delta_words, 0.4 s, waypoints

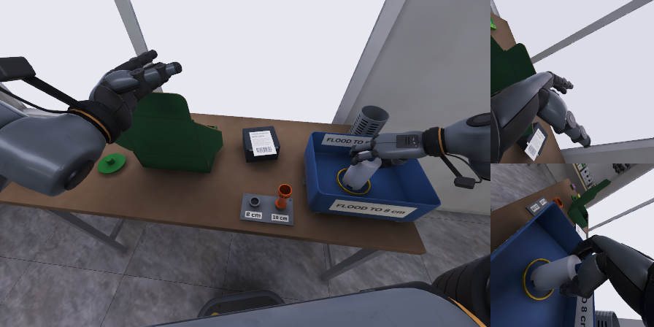R 351 434 353, -2 94 35, -97 -10 23, 57, tips 16 11 124, 27 84 125, 6 85 124, -14 43 56. L -146 163 352, 77 -14 62, 57 -26 -78, 96, tips 17 13 122, 29 -106 123, 6 -107 125, -18 -107 121. Base. Camera 569, 0 78 62, 100 0 0

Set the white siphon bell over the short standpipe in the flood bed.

R up 17 tipaway 0 open 6t500497500i500504500m500503500r500500500 L right 0 B500500500
